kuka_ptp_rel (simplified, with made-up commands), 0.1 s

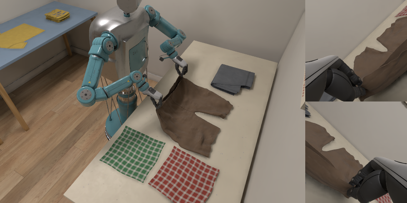R joints 25 62 -39 141 17 -77 64, 421 -248 918, 17 0 -99, 99 0 17, 0, tips 16 36 124, 22 49 125, 5 46 125. L joints 50 33 -71 134 7 -101 75, 424 97 917, 17 0 -98, -98 0 -17, 0, tips 16 -34 124, 21 -46 124, 3 -43 123. Torso joints 309. Base. Camera 833 -1048 1852, -35 62 -71, 87 49 0

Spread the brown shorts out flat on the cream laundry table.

R: PTP_REL {A1 -1.53, A2 0.62, A3 -0.39, A4 0.49, A5 -0.74, A6 0.43, A7 0.89}
L: PTP_REL {A1 -0.88, A2 0.01, A3 -1.17, A4 0.45, A5 -0.89, A6 -0.40, A7 0.78}
